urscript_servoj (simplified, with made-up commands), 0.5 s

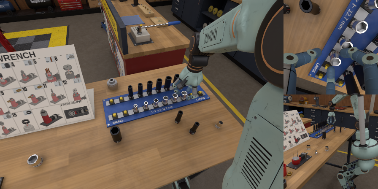R joints 20 7 109 4 53 -21, 390 -144 86, 1 -1 -100, 100 -2 1, 42, tips 0 -29 146, 25 15 146, -26 15 146. Torso joints 179. Base. Camera 52 185 565, 62 -21 -75, -32 -95 0
servoj([0.3514, 0.1232, 1.9009, 0.0752, 0.9293, -0.3708])
rq_move(179)
set_thumb([0.000, -0.029, 0.146])
set_index([0.025, 0.015, 0.146])
set_middle([-0.026, 0.015, 0.146])
set_torso([0.179])
set_base([0.000, 0.000, 0.0000])

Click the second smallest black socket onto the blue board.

servoj([0.3032, -0.0061, 2.0606, 0.0670, 0.9000, -0.6770])
rq_move(176)
set_thumb([0.000, -0.030, 0.146])
set_base([0.000, 0.000, -0.0001])
